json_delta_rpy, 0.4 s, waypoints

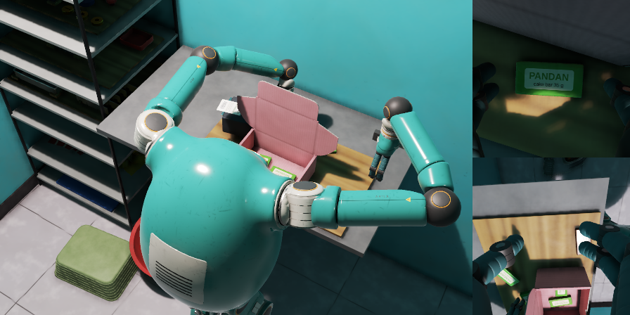R 368 -338 1052, 0 0 -100, -100 0 0, 57, tips 0 -38 146, 12 37 147, -12 37 147. L 477 50 886, -38 -16 -91, -25 97 -6, 112, tips 0 65 146, 12 -64 146, -12 -64 146. Base. Camera -797 -548 2354, 56 35 -75, 52 -85 0

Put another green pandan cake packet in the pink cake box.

{"right": {"position": {"x": 0.0, "y": 0.0, "z": -0.1}, "grip": 0.46, "thumb": {"thumb_x": 0.0, "thumb_y": -0.3, "thumb_z": 0.0}, "index": {"index_x": 0.0, "index_y": 1.0, "index_z": 0.1}, "middle": {"middle_x": 0.0, "middle_y": 0.3, "middle_z": 0.0}}, "left": {"position": {"x": 0.7, "y": -1.3, "z": -5.0}, "rotation": {"roll": 0.0, "pitch": -0.1, "yaw": -0.1}, "grip": 0.81, "thumb": {"thumb_x": 0.0, "thumb_y": -3.9, "thumb_z": 0.0}, "index": {"index_x": 0.0, "index_y": 3.8, "index_z": 0.0}, "middle": {"middle_x": 0.0, "middle_y": 3.8, "middle_z": 0.0}}, "base": {"forward": -0.2, "left": 0.1, "turn_left": 0.0}}
